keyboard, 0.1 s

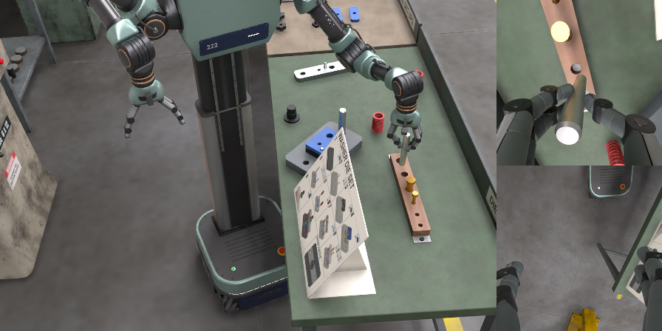R -326 998 1192, 0 100 0, 93 0 36, 126, tips 0 -75 146, 12 74 147, -12 74 147. L 408 1285 1370, 7 100 -2, -95 7 29, 9, tips 0 12 145, 12 -14 146, -12 -14 146. Base. Camera 2358, -5 70 71, 100 7 0

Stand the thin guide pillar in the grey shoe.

L> a12 r7 w16 e2 x9 thumb 0 -2 -3 index 0 3 -2 middle 0 3 -2
